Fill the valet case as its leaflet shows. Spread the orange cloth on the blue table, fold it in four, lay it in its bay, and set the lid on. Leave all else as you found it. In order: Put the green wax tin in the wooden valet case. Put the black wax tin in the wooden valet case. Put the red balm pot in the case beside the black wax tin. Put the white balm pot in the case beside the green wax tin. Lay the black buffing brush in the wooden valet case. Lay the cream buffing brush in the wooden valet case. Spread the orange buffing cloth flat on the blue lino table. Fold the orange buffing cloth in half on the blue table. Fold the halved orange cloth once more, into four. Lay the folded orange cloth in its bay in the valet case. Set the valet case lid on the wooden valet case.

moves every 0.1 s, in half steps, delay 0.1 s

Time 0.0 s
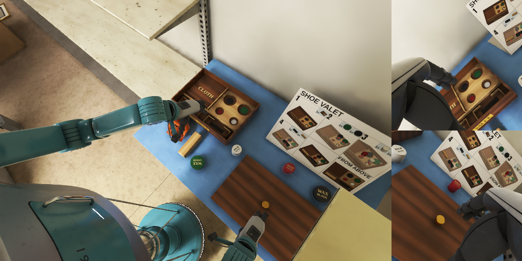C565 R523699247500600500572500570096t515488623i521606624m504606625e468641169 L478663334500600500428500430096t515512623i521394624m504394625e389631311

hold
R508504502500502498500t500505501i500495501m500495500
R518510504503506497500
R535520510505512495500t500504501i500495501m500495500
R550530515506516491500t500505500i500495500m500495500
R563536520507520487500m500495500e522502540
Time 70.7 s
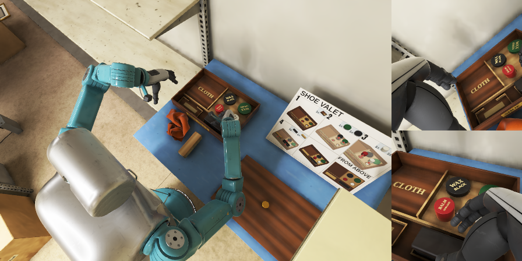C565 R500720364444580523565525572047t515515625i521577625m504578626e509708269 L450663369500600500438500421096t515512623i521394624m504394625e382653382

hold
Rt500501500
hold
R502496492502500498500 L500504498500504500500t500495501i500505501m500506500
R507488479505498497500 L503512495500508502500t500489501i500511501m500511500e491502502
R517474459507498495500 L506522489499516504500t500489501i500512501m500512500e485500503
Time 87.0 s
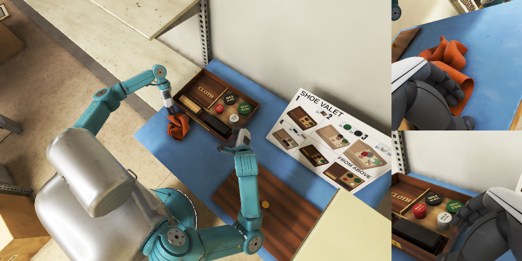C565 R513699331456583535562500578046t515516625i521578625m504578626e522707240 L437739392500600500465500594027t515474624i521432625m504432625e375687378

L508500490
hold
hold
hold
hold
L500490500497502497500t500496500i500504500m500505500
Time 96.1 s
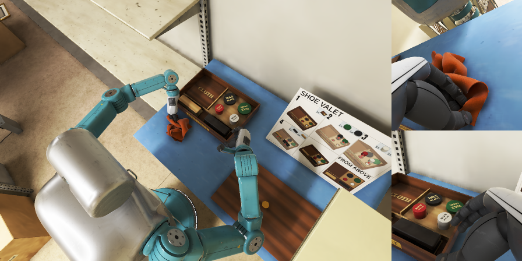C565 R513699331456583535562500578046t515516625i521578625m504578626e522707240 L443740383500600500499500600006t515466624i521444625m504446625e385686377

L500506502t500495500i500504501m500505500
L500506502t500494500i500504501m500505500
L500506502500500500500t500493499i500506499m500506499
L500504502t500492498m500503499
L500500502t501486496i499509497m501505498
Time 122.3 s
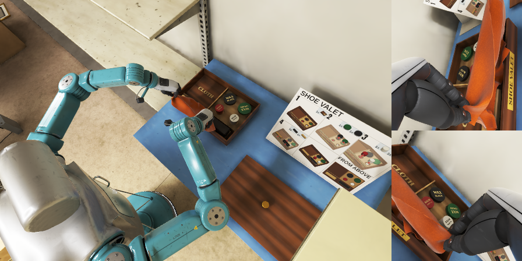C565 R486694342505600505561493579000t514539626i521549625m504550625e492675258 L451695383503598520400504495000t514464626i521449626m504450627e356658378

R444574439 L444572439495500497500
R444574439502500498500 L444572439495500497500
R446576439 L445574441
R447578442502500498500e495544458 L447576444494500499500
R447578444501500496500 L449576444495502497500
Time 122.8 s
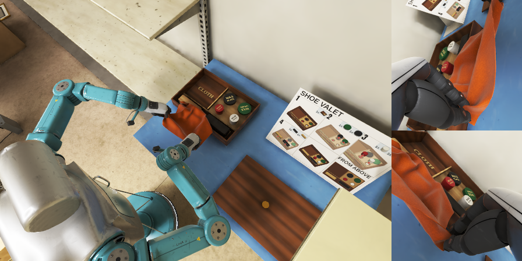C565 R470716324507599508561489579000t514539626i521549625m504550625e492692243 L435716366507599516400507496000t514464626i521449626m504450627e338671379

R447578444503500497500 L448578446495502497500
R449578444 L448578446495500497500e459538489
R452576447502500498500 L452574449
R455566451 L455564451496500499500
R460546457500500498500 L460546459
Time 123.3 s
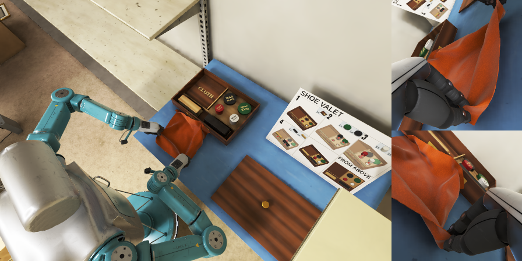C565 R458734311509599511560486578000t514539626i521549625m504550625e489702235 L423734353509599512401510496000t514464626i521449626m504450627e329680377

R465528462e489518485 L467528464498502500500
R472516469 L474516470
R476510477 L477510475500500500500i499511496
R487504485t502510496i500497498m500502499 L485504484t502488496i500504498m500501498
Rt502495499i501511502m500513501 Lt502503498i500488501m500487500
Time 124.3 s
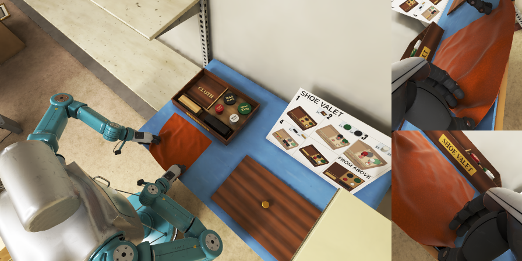C565 R450739303510599511560485578034t515522624i521571625m504571625e485708230 L415739344510599511401510496034t515478624i521428626m504429625e323686374

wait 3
Ri500499500
hold
R498498500 L498498498
hold
hold
R500496500 L500496500
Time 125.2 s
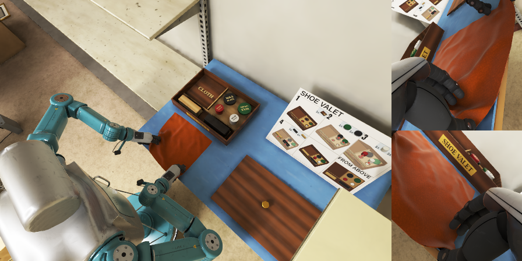C565 R450739302510599511560485578034t515522624i521571626m504571625e485708231 L415739344510599511401510496035t515478624i521428626m504428625e323686374

R500484500 L500482500
R502472502t500499500i500501500m500501500 L500470502500498500500t500501500i500499500m500499500
R517468518498502502500 L506468510498490500500
R536474541495504505500 L511476517496482501500
R556486561492506509500e517470526 L518486522495472503500
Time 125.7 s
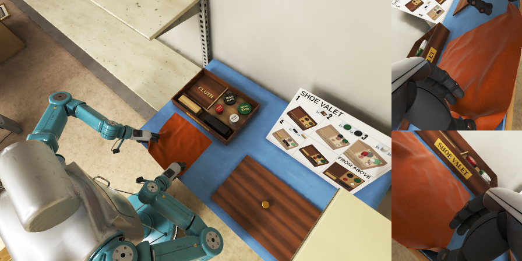C565 R452734305509599510561487578035t515521624i521572626m504572625e486707233 L416733345509599511401510491036t515479624i521428626m504428625e323684375

R566496572490508510500e516470530 L522494529493466503500
R566498572492508510500e509476533 L524500532494464501500
R558500564492506509500e503482531 L521500533494464501500
R545500549495504505500 L522500531493462503500
R530500531497504503500 L524500532493462503500e539504500
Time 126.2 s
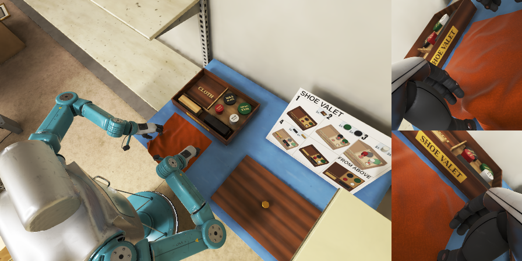C565 R468733322501600501566499575036t515521624i521572626m504572625e489700241 L421732353505600507408507461036t515479624i521427626m504427625e330685375

R515500516 L524502532495464503500e539504500
L521500533495464503500e537504500
L520500531495466503500
L519500527496470501500
L514500519496476501500
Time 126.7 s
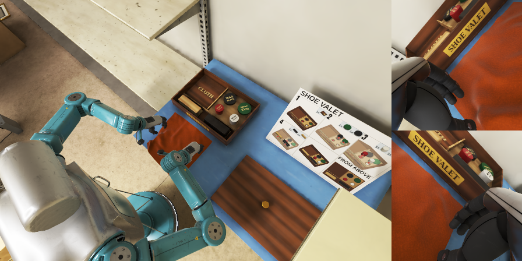C565 R470733325500600500567500574036t515521624i521572626m504572625e489699243 L427733362500600501427501431036t515479624i521427626m504427625e342687375

L509502514498484502500
L505500507500492500500
hold
hold
hold
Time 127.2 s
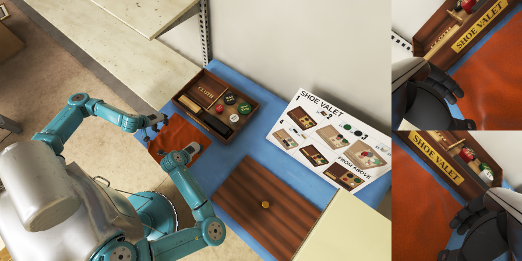C565 R470733325500600500567500574036t515521624i521572626m504572625e489699243 L428733364500600500433500426036t515479624i521427626m504427625e344688375

L490500490t500497500i500504500m500503500
L478500479t500491500i500510500m500508500
L465500464t500488500i500514500m500512500
L455500453t500488500i500507499m500512500
L450498448t500496500i500506499m500505500e480502500
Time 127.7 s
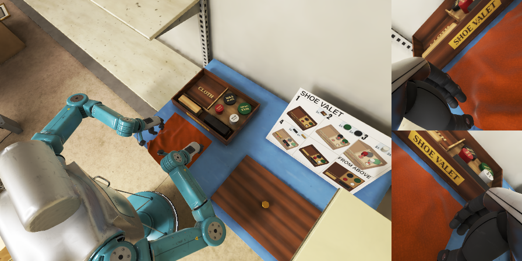C565 R470733325500600500567500574036t515521624i521572626m504572625e489699243 L421733357500600501433501426014t515468625i521440626m504439625e340689374

L452498449t500496500m500504500
L461498461t500498499m500501499
L473500474t501493498i500505499m500503499
L486500487t500499500i499500500m500501500
Lt500496499i500502499m500502500
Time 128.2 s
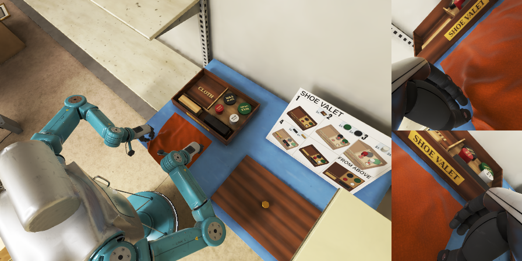C565 R470733325500600500567500574036t515521624i521572626m504572625e489699243 L413732348500600501433501426003t516462623i521444625m504443625e337690374

Lt499502501i500498501m500500501
hold
Lm500499500
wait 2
L496508499503500497500
L493514496508500493500
L489520496510500492500
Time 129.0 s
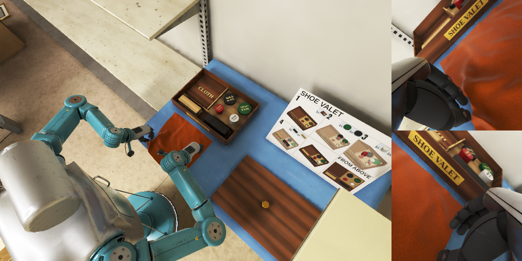C565 R470733325500600500567500574036t515521624i521572626m504572625e489699243 L412733348501600502433502426006t515463624i521442626m504443625e336691373

L489524496510500490500
L492528498
L494528499
L492518498
L484508497
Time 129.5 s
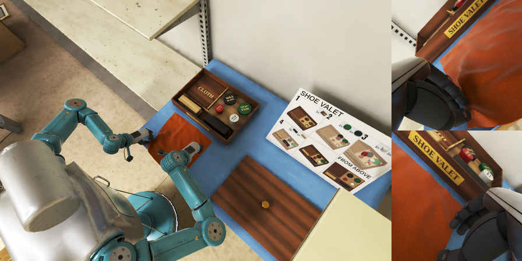C565 R470733325500600500567500574036t515521624i521572626m504572625e489699243 L410739347507600507433510426006t515464624i521442626m504443625e333695372

L480500498
L480500498
L480500498
L482500498t500503500i500498500m500497500
L490494500t500508500i500492500m500492500e495490505
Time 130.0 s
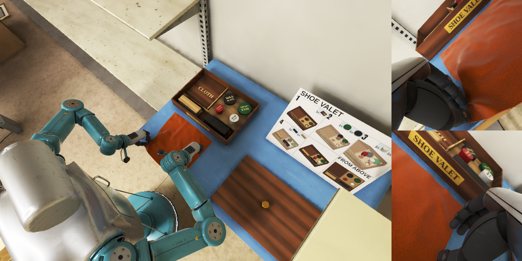C565 R470733325500600500567500574036t515521624i521572626m504572625e489699243 L406740346507599507433510426006t515464624i521442626m504443625e329695371

Lt500513500i500487500m500487500
Lt500512500i500488500m500488500
hold
hold
hold
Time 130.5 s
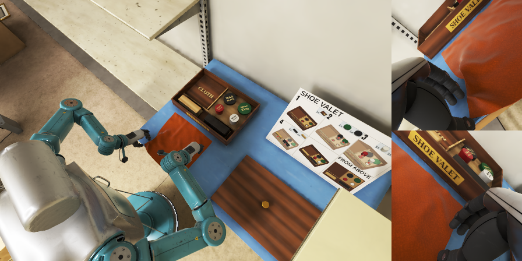C565 R470733325500600500567500574036t515521624i521572626m504572625e489699243 L404739346507600507433510426034t515477624i521429626m504428625e328693372

hold
L504496501499500506500
L506492501496500509500
L508488500492500517500
L510482500489500522500
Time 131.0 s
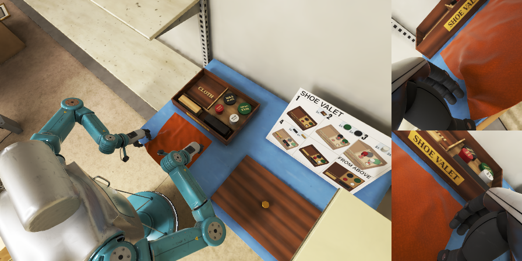C565 R470733325500600500567500574036t515521624i521572626m504572625e489699243 L405738346502600505433505426036t515478624i521428626m504428625e330693372

L513478499488502526500
L515480499488502526500
L513488497491500521500
L511498494493500515500
L507512495
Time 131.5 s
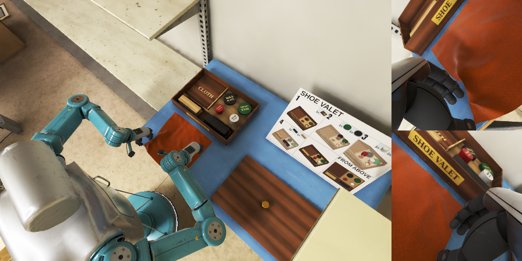C565 R470733325500600500567500574036t515521624i521572626m504572625e489699243 L408734345481598496433484427036t515478624i521428626m504427625e341690374

L503522497
L498526498
L498524500500500500500
L490516498
L482506496
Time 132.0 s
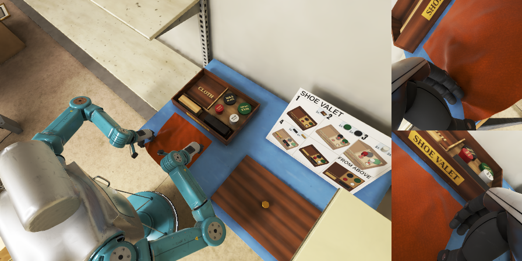C565 R470733325500600500567500574036t515521624i521572626m504572625e489699243 L408739345479598495433482428035t515478624i521428625m504427625e342692373

L477504495e483494502
L475502495
L475502495i500499500
L477500495
L485486501500500498500
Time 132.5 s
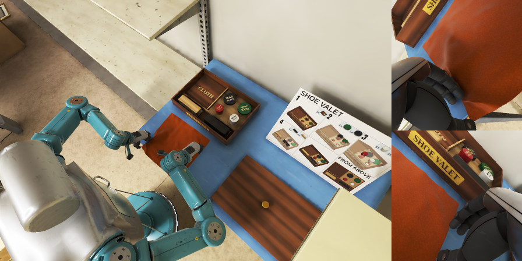C565 R470733325500600500567500574036t515521624i521572626m504572625e489699243 L402739343480598495433482428036t515478624i521428625m504427625e338691373

L501472506501500496500
L521464519502500492500
L540470533503498488500
L557484547503498484500
L568494556506500483500e511490504
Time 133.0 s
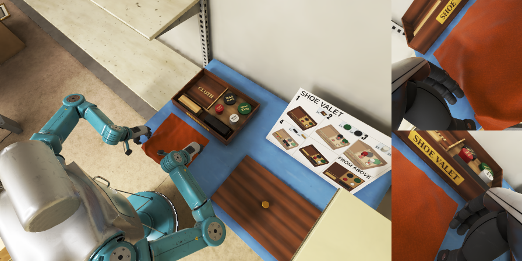C565 R470733325500600500567500574036t515521624i521572626m504572625e489699243 L409732350488599497433489427036t515478624i521428625m504427625e337688375

L571500558505500485500
L568502554503500484500
L552502542503500486500
L535502528
L517500514501500496500
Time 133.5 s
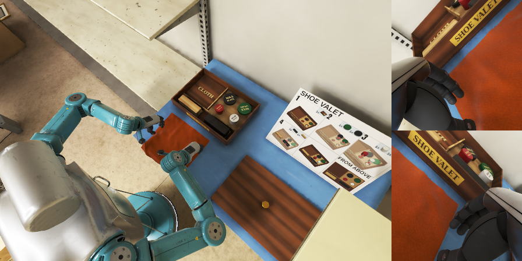C565 R470733325500600500567500574036t515521624i521572626m504572625e489699243 L423733362498600500432499426036t515478624i521428625m504427625e340688375

L507500506
hold
hold
hold
R505504513 L506504510
R511508527 L513508523
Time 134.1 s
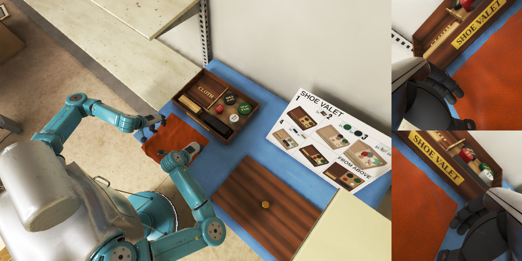C565 R470733325500600500567500574036t515521624i521572626m504572625e489699243 L425733363499600500432499426036t515478624i521428625m504427625e341688375

R517512543 L525512538
R520516551 L529516545e512496501
R517520545 L523520538e510498500
R512524529 L513524523e505504497
R507526514 L508526512e501510496
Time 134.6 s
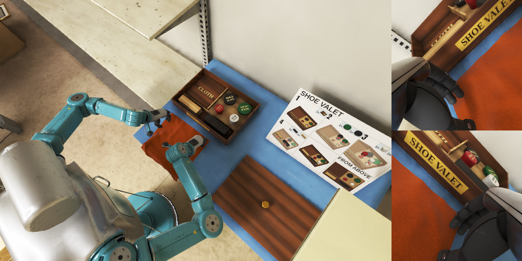C565 R474736335500600500567500574036t515521624i521572626m504572625e486699250 L431736372499600500432499426036t515478624i521428625m504427625e343688375

R503524505 L505524505
R503516505 L507516508
R509506508 L512504511
R512504511 L513504515
R514504513i500501500 L515504517
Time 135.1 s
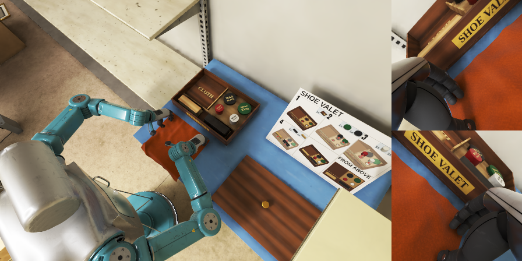C565 R476741338500600500567500574036t515520624i521572625m504572625e485700251 L433740374500600500432500427035t515479624i521428625m504428625e345689374

R514504513t500501500 L517504516t501500500
R512504511m500501501 L517504516m500499501
R512504511 L515504516
R512502511t501502500 L513500515
R507488508 L509490508i500498501
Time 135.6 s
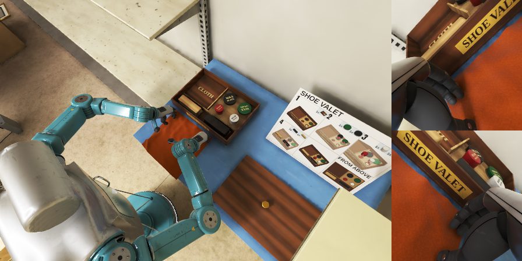C565 R479741341500600500567500574036t515521624i521572625m504571625e484700253 L437740379500600500432500426035t515479624i521428625m504428625e348689374

R500474500m500502500 L502476500
R485468483t499500500m500501500e511486494 L487468485i500501500
R473474465t500499500 L471470471
R459482452m500499500 L462480457e472492506
R454488447 L458488450e472496504
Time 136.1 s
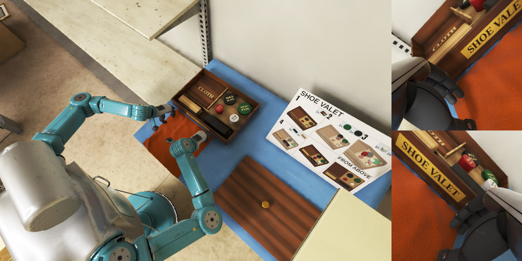C565 R477735338500600500567499574036t515522624i521572625m504573626e486698252 L435735376500600500432500427036t515479624i521428626m504427626e346687375

R461494455 L462494457e477498501
R474498468 L474498470
R487498485 L487498485
L495500495500500500500
hold
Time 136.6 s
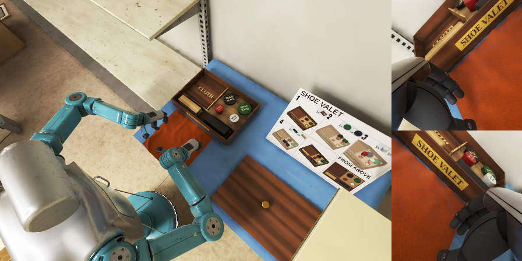C565 R468733328500600501567499574036t515521624i521572625m504572626e487699247 L427733367500600500432500426036t515479624i521428626m504427626e341687375

hold
hold
R500510500 L500510500
R498522500 L498520502
R498528498 L496528501
R500526498500502500500 L496526501
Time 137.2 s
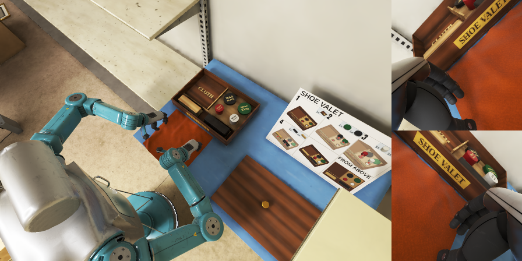C565 R468736328500600500567500574036t515521624i521572625m504572626e486701246 L427736367500600500432500426036t515479624i521428626m504427626e340688374

R500524500 L498524502
R498520502t500503500i500497500m500497500 L500520500t500497500i500503500m500504500
R500514500t500505500i500495500m500494500 L500514500t500495500i500506500m500506500
R502508500t500505500i500495500 L500510500m500506500
R500508498t500505500i500495500m500495500 Lt500496500i500506500m500506500
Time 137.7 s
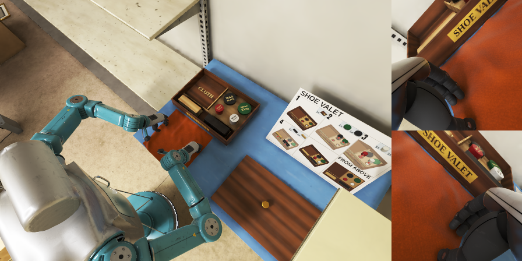C565 R468741328500600500568500573031t515523624i521570625m504569625e485703245 L426740367500600500432500426031t516476624i521431626m504431626e340690374

Rt500505500i500495500m500495500 Lt500496500i500506500m500505500
Ri500495500m500495500 Lt500496500i500506500m500505500
Rt500505500i500495500m500495500 Lt500495500i500506500m500505500
Rt500505500i500495500m500495500 Lt500495500i500506500m500505500
Rt500505500i500495500m500495500 Lt500495500i500506500m500505500
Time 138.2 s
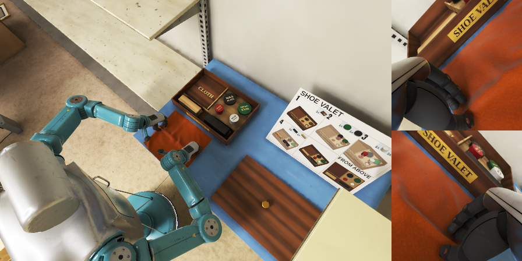C565 R468741328500600501568500573016t515529625i521562626m504561625e485703245 L426740367501600500432501426015t515470624i521441626m504440625e340690374

Rt500505500i500494500m500495500 Lt500495500i500506500m500505500
Rt500505500i500494500m500495500 Lt500495500i500506500m500505500
Rt500506500i500494500m500495500 L498508500t500495500i500507499m500505500
Rt500506500i500494500m500495500 Lt500495500i500507498m500505500
R502506500t500506500i500494499m500495500 L498506500t500494500m500505500
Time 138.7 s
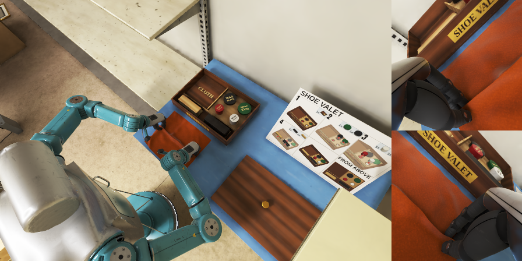C565 R468740328500600501568500573003t515535625i521554626m504553625e485703245 L426740367501600500432501426002t515465625i521448626m504446626e340690374

Rt500502499i500494498m500495499 Lt500498499i500503499m500506499
R502506498t500507498m500497499 L500506500t500493498i499506498m500502499
R500504498t501513496i499491497m500496498 L498504500t501487496i499509497m500504498
R500500498t501518494i499489496m501495497 L498500500t501482494i498512495m501505497
R500494498t501519494 L500494500
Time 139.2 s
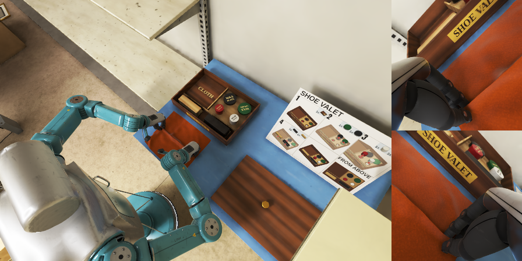C565 R468740328500600500568500573000t515536625i522551626m504550626e485703245 L426740367500600500432500426000t515464625i522450626m504450626e340690374

R500482500i498489496 L500480500
R500466500m500494497 L498464500
R497444495 L495444497e501470513
R490426490e515470516 L492428490
R482414480e515464517 L484416480
